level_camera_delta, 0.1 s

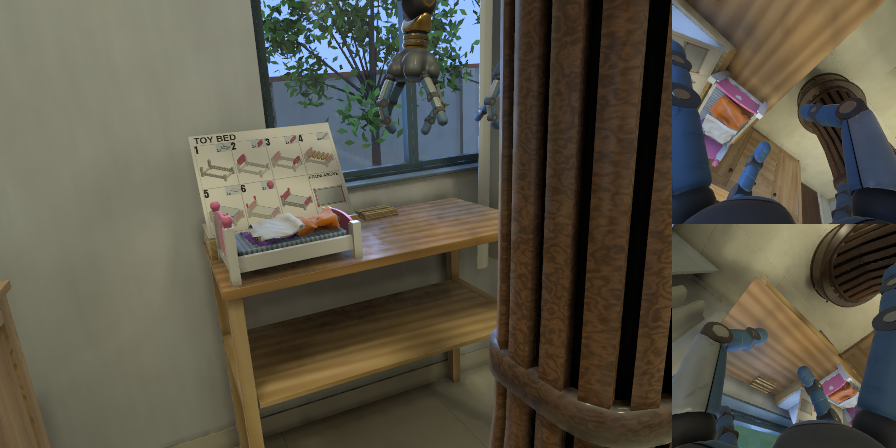R 459 97 1235, -13 99 -5, -93 -14 -34, 69, tips 0 -45 179, 146 0 157, 0 44 178, -144 0 159. L 172 77 1132, -13 99 -5, 93 14 34, 70, tips 0 45 179, 146 0 157, 0 -44 179, -146 0 158. Base. Camera 1144, -2 26 97, 100 8 0

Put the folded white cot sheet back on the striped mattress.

R499497500t500500500i500500500m500500500r498500499 L500500500500500500501t500500500i500500500m500500500r500500500 B500500500
